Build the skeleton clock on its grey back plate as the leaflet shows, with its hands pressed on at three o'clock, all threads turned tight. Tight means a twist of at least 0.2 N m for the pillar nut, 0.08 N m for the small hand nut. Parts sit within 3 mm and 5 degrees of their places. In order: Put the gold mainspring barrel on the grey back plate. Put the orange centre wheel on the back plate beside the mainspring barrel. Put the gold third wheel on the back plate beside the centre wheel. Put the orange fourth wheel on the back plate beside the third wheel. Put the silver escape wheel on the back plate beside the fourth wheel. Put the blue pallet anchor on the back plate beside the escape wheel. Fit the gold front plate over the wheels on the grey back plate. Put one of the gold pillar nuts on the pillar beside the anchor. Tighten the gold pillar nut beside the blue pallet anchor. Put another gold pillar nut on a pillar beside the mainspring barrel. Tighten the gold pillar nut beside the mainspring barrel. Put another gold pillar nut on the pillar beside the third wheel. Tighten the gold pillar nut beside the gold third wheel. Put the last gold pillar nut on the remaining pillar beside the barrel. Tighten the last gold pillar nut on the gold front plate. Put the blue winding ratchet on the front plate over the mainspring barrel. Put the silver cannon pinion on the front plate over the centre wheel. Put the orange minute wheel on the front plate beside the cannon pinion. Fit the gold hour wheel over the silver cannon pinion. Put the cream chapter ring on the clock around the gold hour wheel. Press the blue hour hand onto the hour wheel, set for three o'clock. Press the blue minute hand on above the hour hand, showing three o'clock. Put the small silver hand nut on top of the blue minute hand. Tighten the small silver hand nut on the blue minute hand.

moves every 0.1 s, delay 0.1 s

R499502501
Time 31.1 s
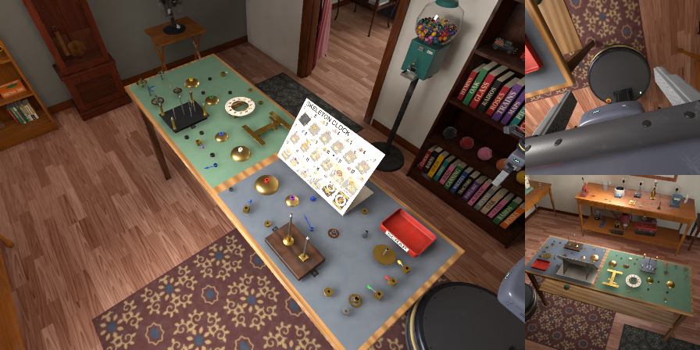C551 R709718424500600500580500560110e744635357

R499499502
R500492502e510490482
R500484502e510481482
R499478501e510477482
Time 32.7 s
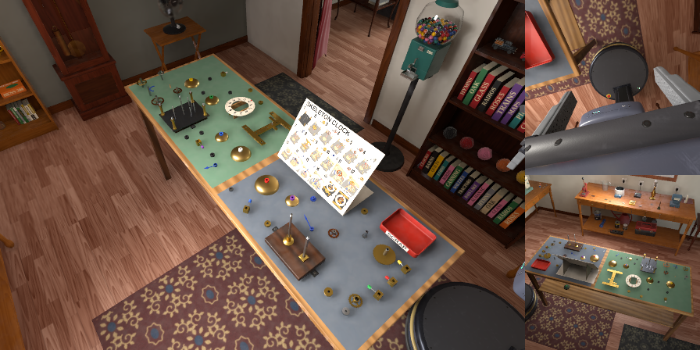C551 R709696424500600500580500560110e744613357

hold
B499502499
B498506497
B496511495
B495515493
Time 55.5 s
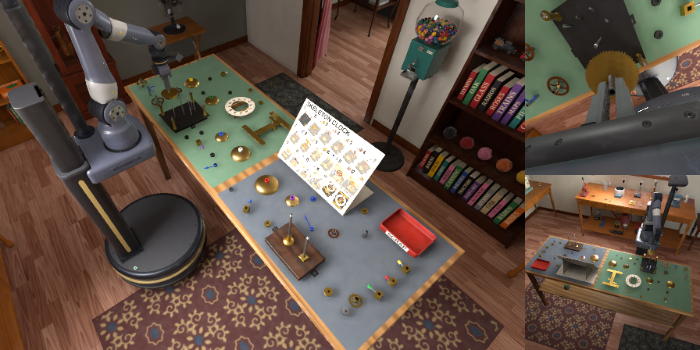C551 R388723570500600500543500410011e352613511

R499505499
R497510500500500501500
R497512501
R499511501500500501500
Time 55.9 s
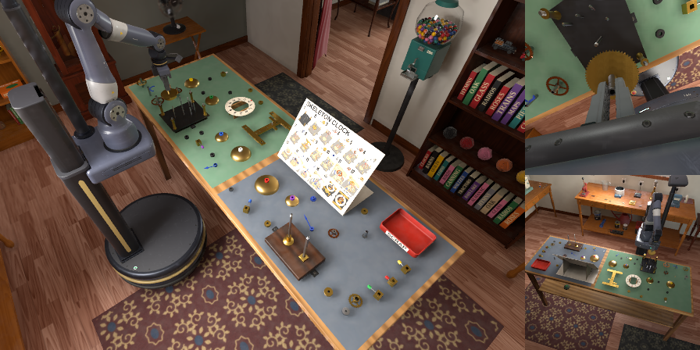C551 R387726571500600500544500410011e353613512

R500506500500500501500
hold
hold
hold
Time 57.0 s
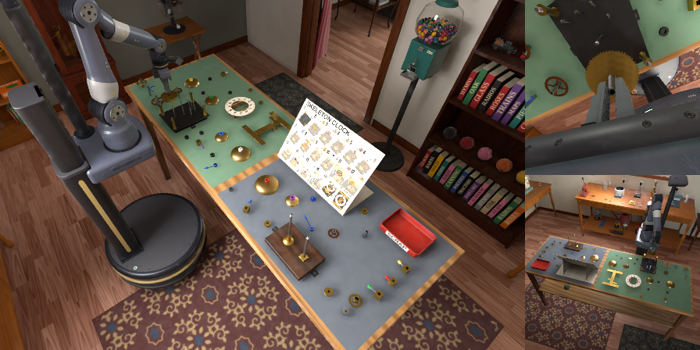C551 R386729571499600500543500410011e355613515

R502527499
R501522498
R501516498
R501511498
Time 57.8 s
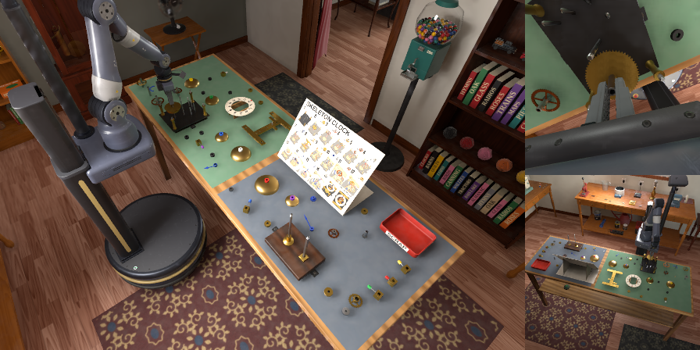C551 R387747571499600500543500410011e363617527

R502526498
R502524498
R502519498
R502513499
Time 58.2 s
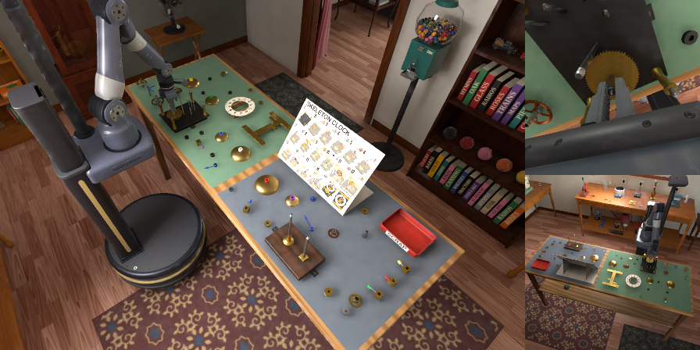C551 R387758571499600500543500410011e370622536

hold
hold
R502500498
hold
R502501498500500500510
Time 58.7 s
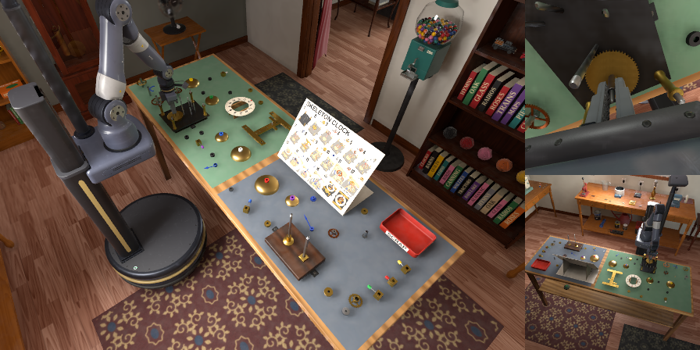C551 R387760571499600500543500410011e371624539

R502501498500500500509
hold
hold
R500499499
R500490499
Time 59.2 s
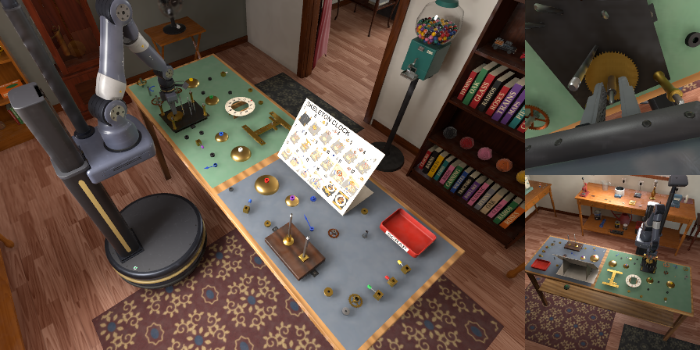C551 R387760571499600500543500410020e372624539

R500480499
R498469502500499500500
R494464508500498500500
R483472520500496500500
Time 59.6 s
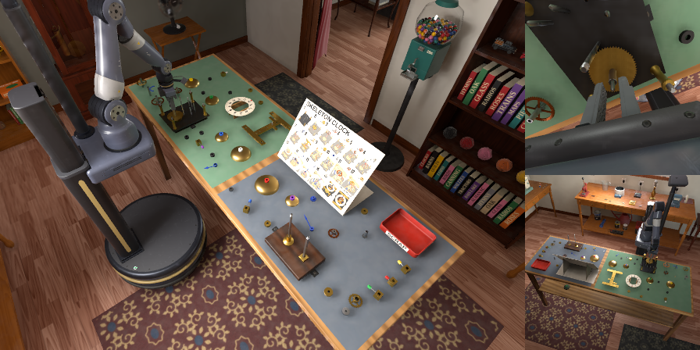C551 R386752572499600500544500410020e367620533

R474487531500494500500
R470498537500493500500
R469503538501493500500
R469509537501493501500
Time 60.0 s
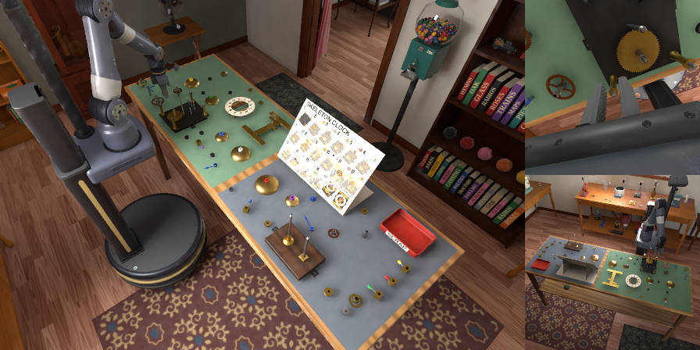C551 R376744584500600499551500414020e359618532

R470516536500494501500
R472521535500494500500
R475523531501494500500
R480520524501495501500
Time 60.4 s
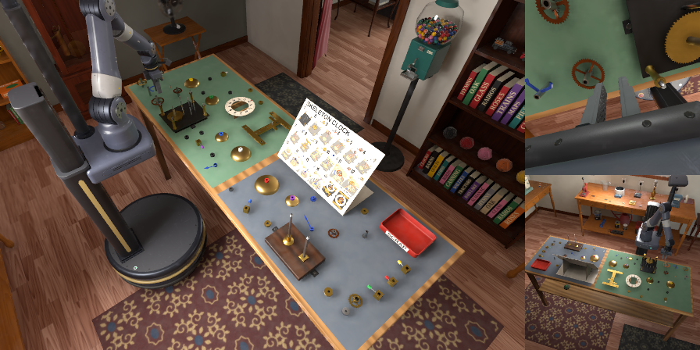C551 R363749600500600499559499419020e356623545

R486515517501497501500
R493509509
hold
hold
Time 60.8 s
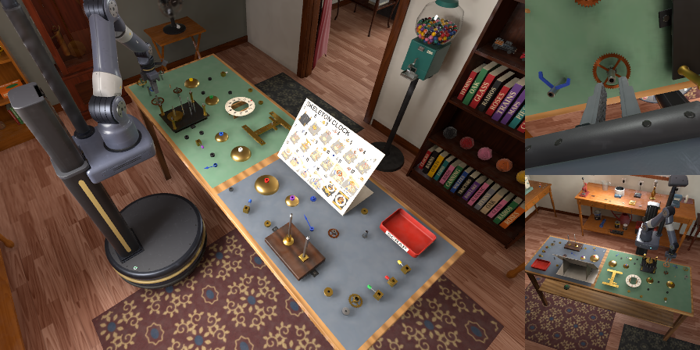C551 R356756609500600500563500422020e353628554

hold
R499508498500499500500
R498516497
R498517498
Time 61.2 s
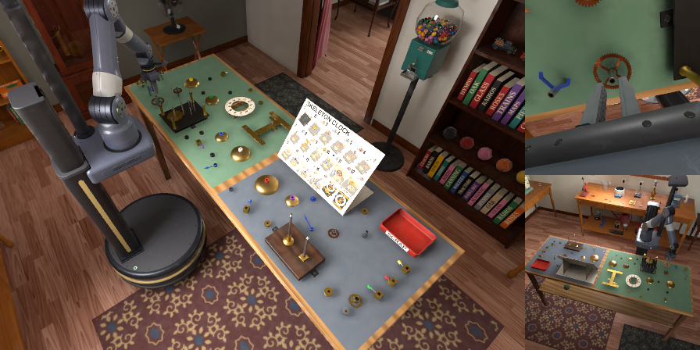C551 R356757609499600500563500422020e353629555

R499514498
R500513498
R501513498
R501508499
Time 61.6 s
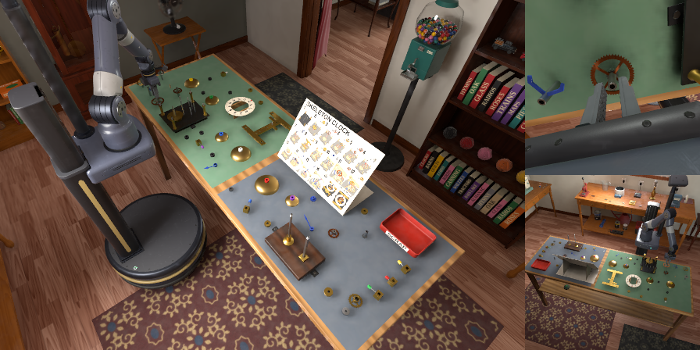C551 R355763608500600500563500422020e354632559

hold
hold
R500501499500500500487
hold
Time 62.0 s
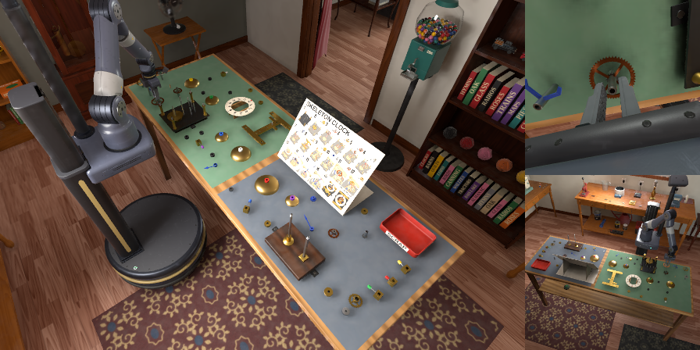C551 R355765608500600500563500422020e354633561

R501501498
hold
hold
R501501499500500500495
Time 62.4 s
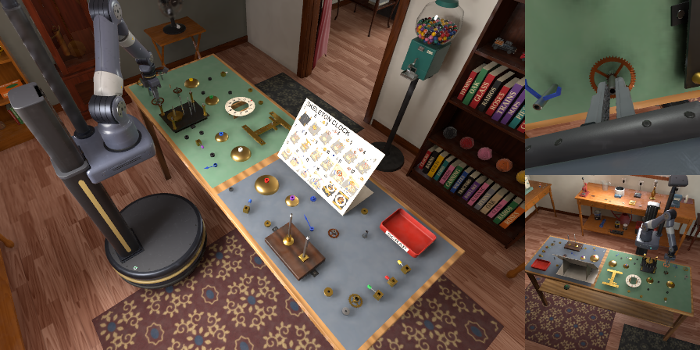C551 R355765608500600500563500422011e354633561

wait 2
R501492499
R501483499
R500479498
R500478498
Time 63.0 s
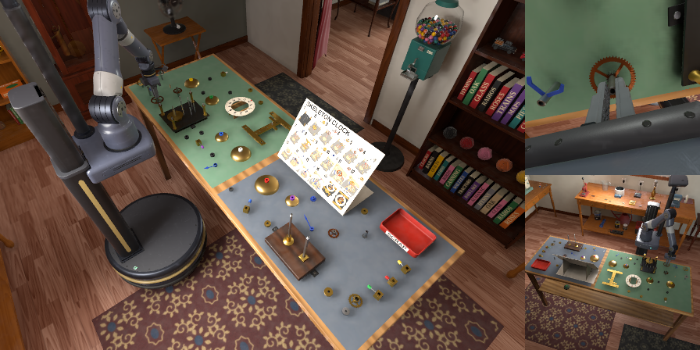C551 R356762608500600500563500422011e353631558

R501474498
R504468497
R512463491
R521460485
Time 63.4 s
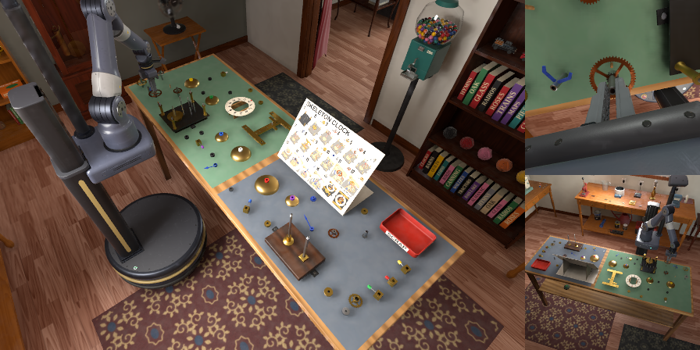C551 R356750608500600500563500422011e353625550

R527461480
R531464477
R535470474
R538475472
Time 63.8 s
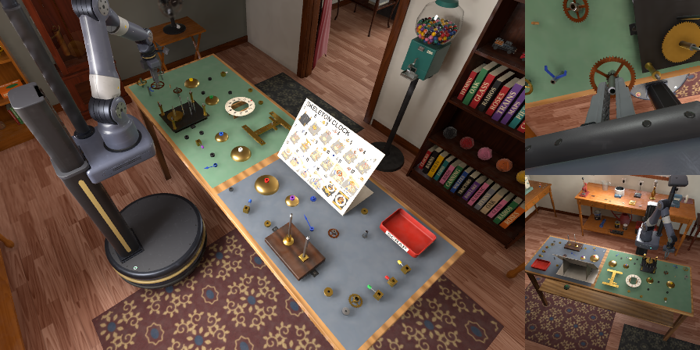C551 R366733601499600500563501422011e354618534

R540481472
R541486471
R541494470
R540502471
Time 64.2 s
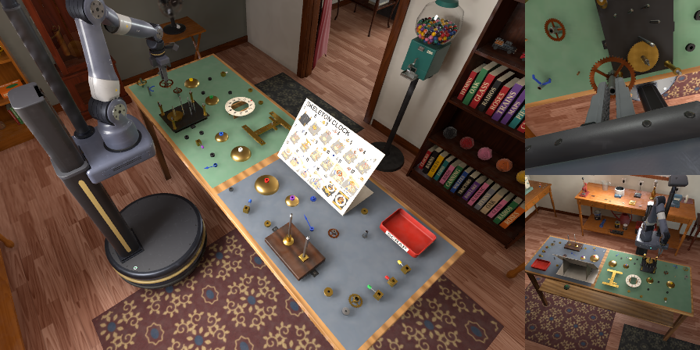C551 R383724589499600500563501422011e356615522

R532508477
R523512484
R512509492
hold
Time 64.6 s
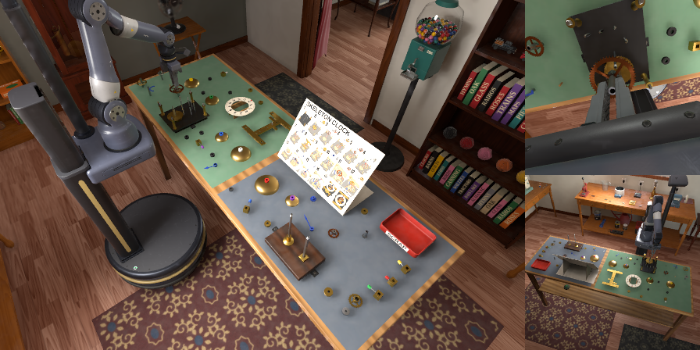C551 R396726579500600500563500422011e360615521

hold
hold
hold
R501504499
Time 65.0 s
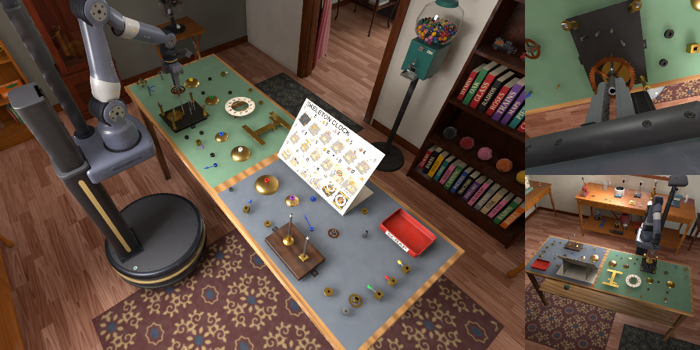C551 R397727579500600500563500422011e360615521

R501506500500501501500
R501508500
R501509499
R500513498
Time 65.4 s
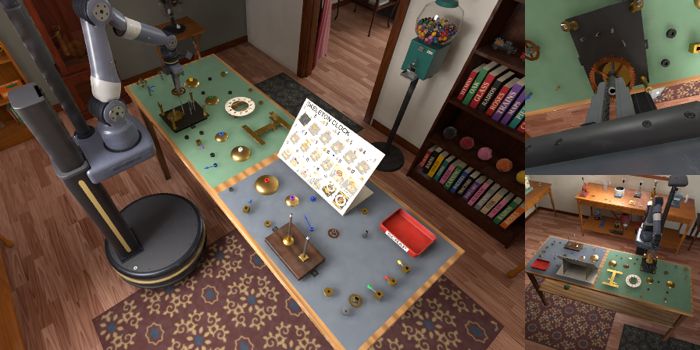C551 R397729579499600500562500422011e361616523

R500518498
R501523498
R501526499
R501527499
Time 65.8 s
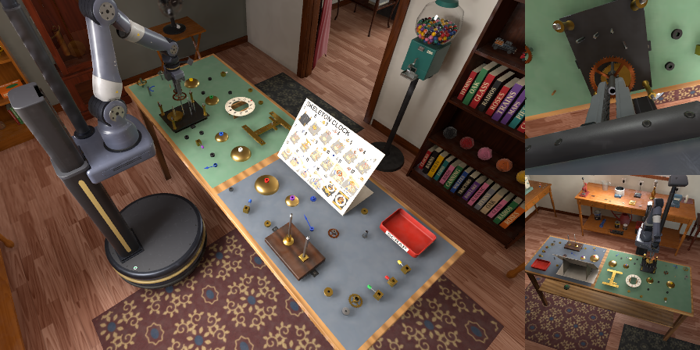C551 R397737579499600500562500422011e364617527

R501527499
R501527499
R501527499
R501527499
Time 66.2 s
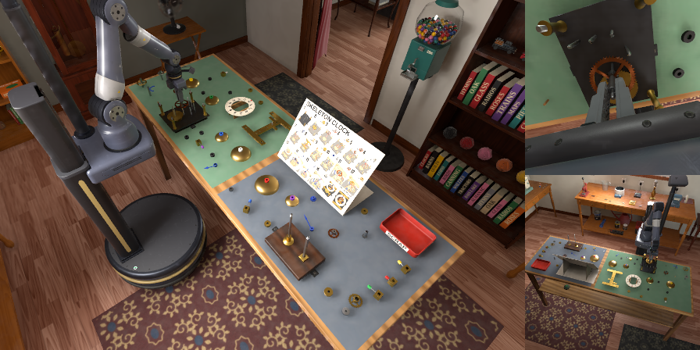C551 R397749579499600500562500422011e370621534

R501525499
R501519499
R501513499
hold
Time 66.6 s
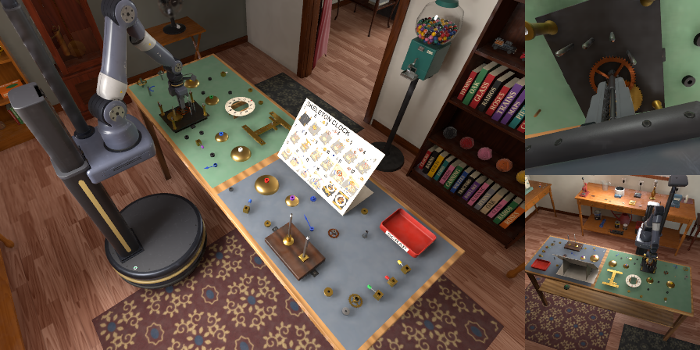C551 R397758579499600500562500422011e375626541

R501502499
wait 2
R501502499500500500510
R501502499500500500509
hold
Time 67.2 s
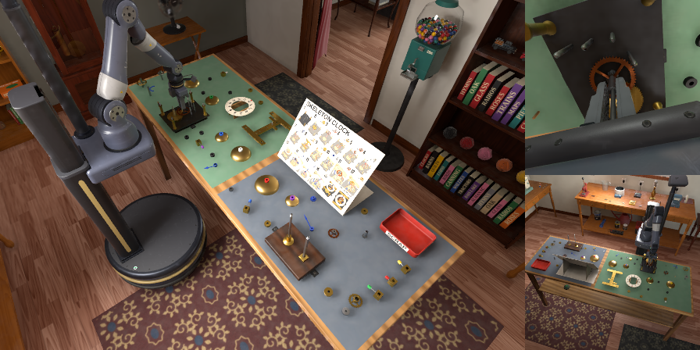C551 R397759579499600500562500422017e376626542

hold
R501494498
R501484498
R501471498
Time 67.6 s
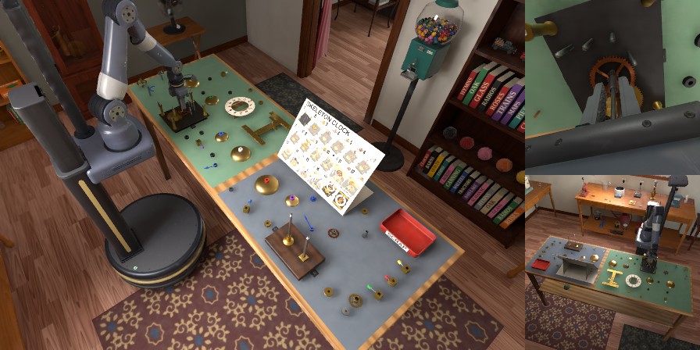C551 R397757579499600500562500422020e375626541

R500459498
R495456503
R487460512500499500500
R477474523500497500500
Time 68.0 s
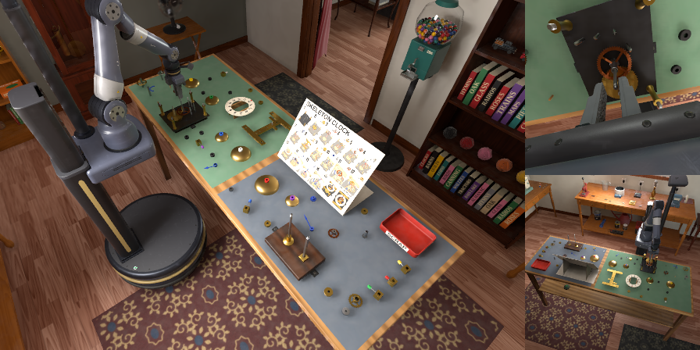C551 R395740580499600500563500422021e367619531

R469491531500496500500
R465504534500497501500
R464511535500497501500
R465513535501496500500
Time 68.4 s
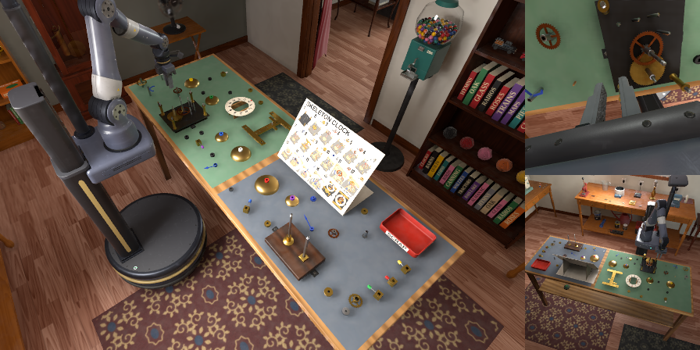C551 R382737594499600499566500425020e361619533

R464513537501496500500
R464513536501497501500
R464513536500497501500
R465513535500496500500
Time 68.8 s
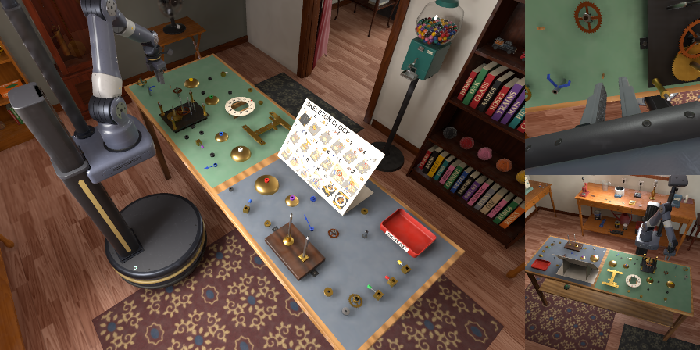C551 R366742610500600499570500429020e357623545

R464513535501496500500
R464513535501497501500
R464512536501497501500
R464513536501496500500
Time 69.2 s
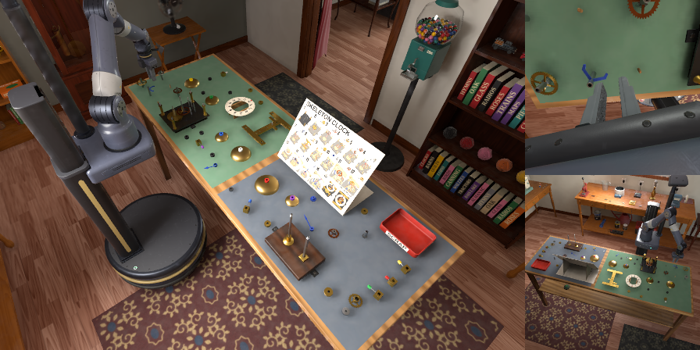C551 R350748626499600499574500432020e351630557

R464512535501496500500
R465512535500497501500
R466512534500497501500
R470511529501497500500
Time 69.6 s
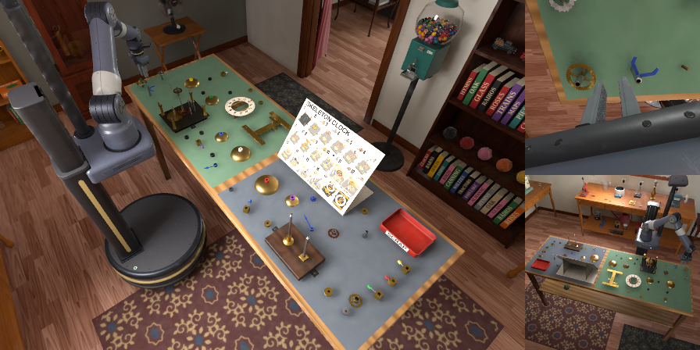C551 R334753642499600499577500436020e343641569

R476508523501498500500
R485505514
hold
R500501499501499500500
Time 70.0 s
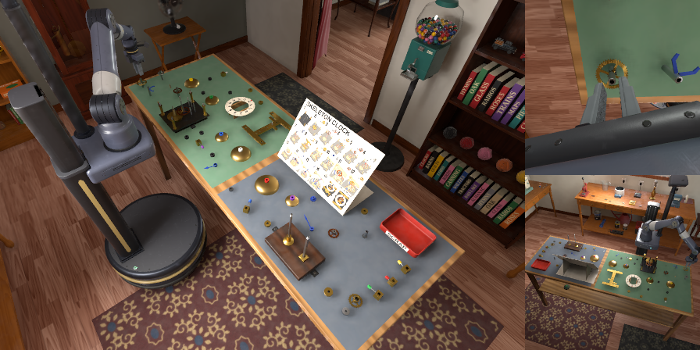C551 R325756651500600499579500438020e338650576

hold
hold
R499509497
R498516495
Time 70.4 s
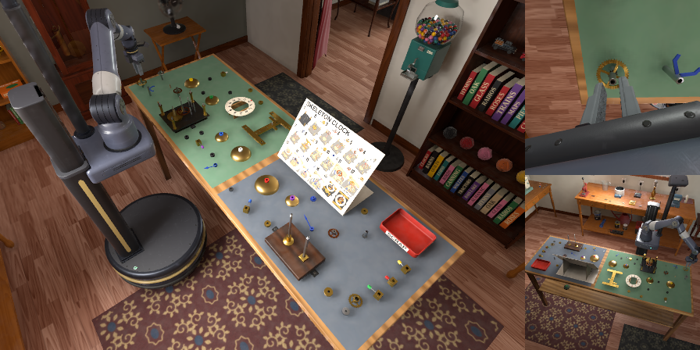C551 R325756651500600500579500439020e338650576

R498518495
R499514497
R499514497
R500512498
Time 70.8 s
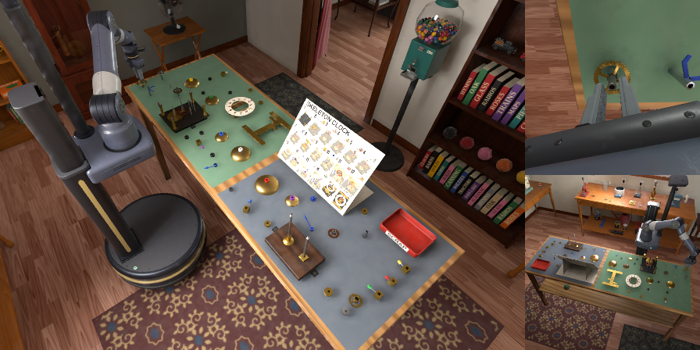C551 R324763650500600500579500439020e337652578

R501508499
hold
hold
R500500498500500500487
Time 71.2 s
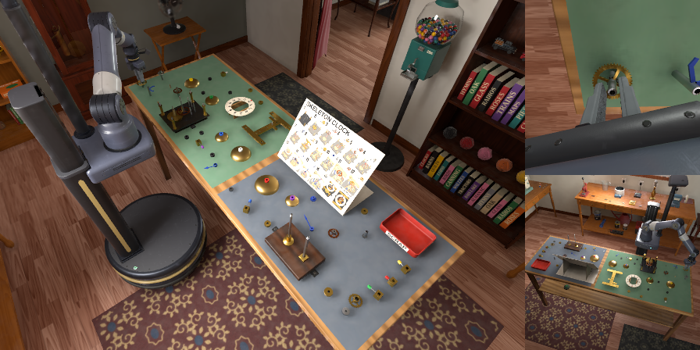C551 R324766650500600500579500439020e337654579

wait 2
R501501498
hold
R501501498500500500496
hold
